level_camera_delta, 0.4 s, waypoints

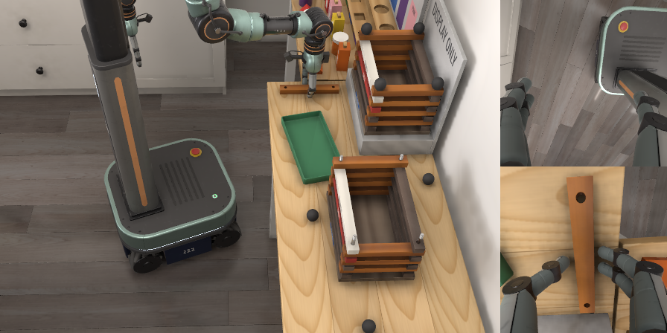R 189 1225 1331, 0 100 0, -2 0 100, 36, tips 0 -27 145, 12 26 147, -12 26 146. L -409 1367 1677, 0 100 0, 36 0 -93, 126, tips 0 75 145, 12 -74 147, -12 -74 147. Base. Camera 2044, 1 77 64, 100 -1 0

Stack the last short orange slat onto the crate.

R500500500500500500488t500506500i500492500m500494500 L500500500
